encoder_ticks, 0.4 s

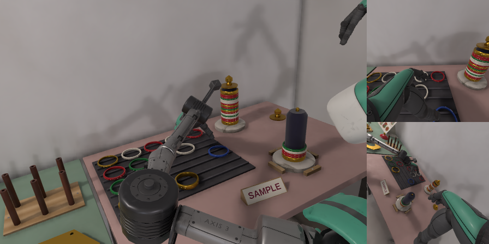R joints 159 51 -63 91 -68 112 -154, 420 -198 365, 0 -1 -100, 87 50 -1, 96, tips 15 -12 123, 21 106 124, 4 106 125, -13 107 122, -28 104 102. L joints 133 51 -97 98 70 -53 88, 722 138 89, 26 -51 -82, -93 -36 -7, 86, tips 15 3 124, 24 -97 126, 6 -98 125, -10 -40 66, -21 -39 59. Torso joints 54. Base. Camera -43 504 507, 84 -35 -41, -41 -91 -9
3853,2627,1326,3089,1279,3319,301,96,15,-12,123,21,106,124,4,106,125,-13,107,122,-28,104,102,3558,2625,943,3157,2845,1447,3052,86,15,3,124,24,-97,126,6,-98,125,-10,-40,66,-21,-39,59,54,0,0,2048

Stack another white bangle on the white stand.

3848,2630,1324,3094,1279,3316,301,96,15,-12,123,21,106,124,4,106,125,-13,107,122,-28,104,102,3522,2613,918,3077,2802,1485,3070,86,15,4,124,24,-98,126,6,-98,125,-10,-41,66,-21,-39,59,56,0,0,2048
